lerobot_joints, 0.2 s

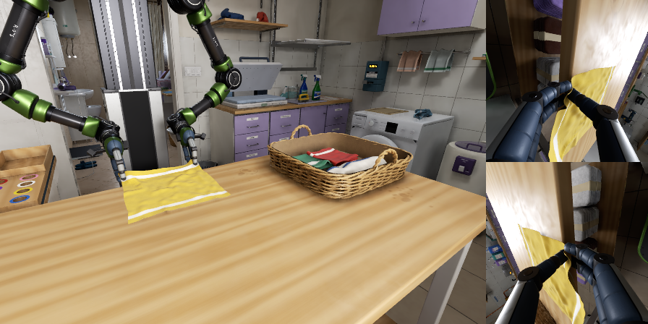R joints -80 -39 103 -90 -77 -62, 300 -133 903, 69 4 -72, -72 0 -69, 0, tips 0 -5 146, 12 5 147, -12 5 148. L joints -81 -39 103 -89 -77 -63, 300 127 903, 69 -4 -72, 72 0 69, 0, tips 0 7 146, 12 -2 147, -12 -3 147. Torso joints 773. Base. Camera 1187 -195 1263, -79 49 -36, 53 85 0
{"right_j1.pos": -80.4, "right_j2.pos": -39.5, "right_j3.pos": 102.9, "right_j4.pos": -89.8, "right_j5.pos": -77.2, "right_j6.pos": -62.3, "right_grip.pos": 0, "right_thumb_x.pos": 0.0, "right_thumb_y.pos": -5.0, "right_thumb_z.pos": 146.2, "right_index_x.pos": 11.5, "right_index_y.pos": 4.5, "right_index_z.pos": 147.3, "right_middle_x.pos": -11.5, "right_middle_y.pos": 4.8, "right_middle_z.pos": 147.6, "left_j1.pos": -80.6, "left_j2.pos": -38.9, "left_j3.pos": 102.9, "left_j4.pos": -89.5, "left_j5.pos": -77.1, "left_j6.pos": -62.9, "left_grip.pos": 0, "left_thumb_x.pos": 0.0, "left_thumb_y.pos": 6.9, "left_thumb_z.pos": 146.1, "left_index_x.pos": 11.5, "left_index_y.pos": -2.3, "left_index_z.pos": 147.5, "left_middle_x.pos": -11.5, "left_middle_y.pos": -3.1, "left_middle_z.pos": 147.2, "t1.pos": 772.7, "forward.pos": 0.0, "left.pos": 0.0, "turn_left.pos": 0.0}

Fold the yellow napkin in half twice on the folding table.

{"right_j1.pos": -67.2, "right_j2.pos": -42.5, "right_j3.pos": 111.1, "right_j4.pos": -89.2, "right_j5.pos": -62.9, "right_j6.pos": -68.8, "right_grip.pos": 0, "right_thumb_x.pos": 0.0, "right_thumb_y.pos": 12.0, "right_thumb_z.pos": 137.5, "right_index_x.pos": 11.5, "right_index_y.pos": -8.8, "right_index_z.pos": 140.8, "right_middle_x.pos": -11.5, "right_middle_y.pos": -9.8, "right_middle_z.pos": 140.8, "left_j1.pos": -68.9, "left_j2.pos": -41.6, "left_j3.pos": 111.0, "left_j4.pos": -88.1, "left_j5.pos": -64.4, "left_j6.pos": -69.8, "left_grip.pos": 0, "left_thumb_x.pos": 0.0, "left_thumb_y.pos": -9.9, "left_thumb_z.pos": 137.7, "left_index_x.pos": 11.5, "left_index_y.pos": 11.5, "left_index_z.pos": 141.0, "left_middle_x.pos": -11.5, "left_middle_y.pos": 10.5, "left_middle_z.pos": 140.7, "t1.pos": 772.7, "forward.pos": 0.1, "left.pos": 0.0, "turn_left.pos": 0.0}
